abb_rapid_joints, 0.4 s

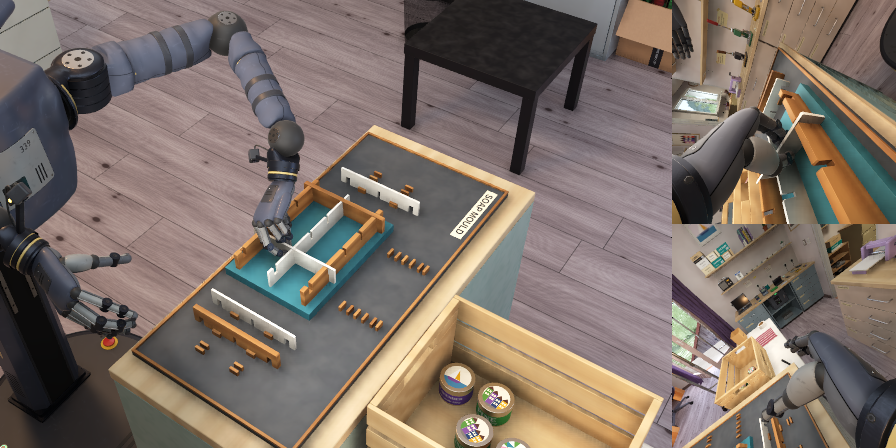R joints 76 55 -57 140 -145 87 -35, 517 -139 325, 63 66 -41, 71 -71 -6, 96, tips 15 -12 123, 21 106 124, 4 106 125, -13 107 122, -28 104 102. L joints 85 71 -100 105 121 -39 -93, 517 257 58, 47 -9 -88, 12 99 -4, 5, tips 15 -36 124, 24 -56 125, 6 -55 125, -10 -43 56, -22 -41 51. Torso joints 684. Camera 1234 -667 1273, -38 60 -70, 85 53 -1
T_ROB_R: MoveAbsJ [76.2,54.7,-56.9,140.1,-144.6,87.2,-35.0], vmax, fine, tool0;
T_ROB_R: g_MoveTo 96.0;
T_ROB_R: Set_thumb [14.9,-12.0,123.1];
T_ROB_R: Set_index [21.1,105.6,124.2];
T_ROB_R: Set_middle [3.9,106.3,125.3];
T_ROB_R: Set_ring [-12.6,106.7,121.6];
T_ROB_R: Set_little [-28.2,104.3,102.2];
T_ROB_L: MoveAbsJ [84.5,71.4,-99.8,105.2,121.4,-39.2,-93.2], vmax, fine, tool0;
T_ROB_L: g_MoveTo 4.8;
T_ROB_L: Set_thumb [15.1,-35.7,123.8];
T_ROB_L: Set_index [24.1,-55.6,125.0];
T_ROB_L: Set_middle [6.2,-55.3,124.8];
T_ROB_L: Set_ring [-10.0,-43.2,55.9];
T_ROB_L: Set_little [-21.7,-41.4,51.0];
Set_torso [684.4];

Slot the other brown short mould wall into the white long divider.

T_ROB_R: MoveAbsJ [76.2,54.8,-56.9,140.1,-144.6,87.2,-35.0], vmax, fine, tool0;
T_ROB_L: MoveAbsJ [85.7,71.8,-99.2,105.8,121.1,-40.5,-91.8], vmax, fine, tool0;
T_ROB_L: g_MoveTo 17.5;
T_ROB_L: Set_thumb [15.2,-29.4,123.8];
T_ROB_L: Set_index [24.1,-64.5,125.1];
T_ROB_L: Set_middle [6.2,-64.2,124.8];
T_ROB_L: Set_ring [-10.0,-41.2,58.9];
T_ROB_L: Set_little [-21.7,-40.4,54.0];
